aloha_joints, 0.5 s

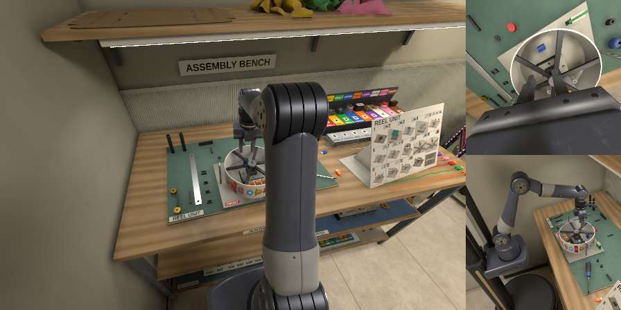R joints 7 38 70 0 71 4, 567 -64 160, 0 0 -100, -19 -98 0, 35. Torso joints 519. Base. Camera 20 133 688, 70 -18 -70, -25 -97 0
[0.127, 0.666, 1.228, 0.000, 1.245, 0.069, 0.32, 0.519, 0.000, 0.000, 0.000]

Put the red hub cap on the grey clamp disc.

[0.050, 1.016, 0.726, -0.004, 1.397, -0.028, 0.32, 0.519, 0.000, 0.000, 0.000]
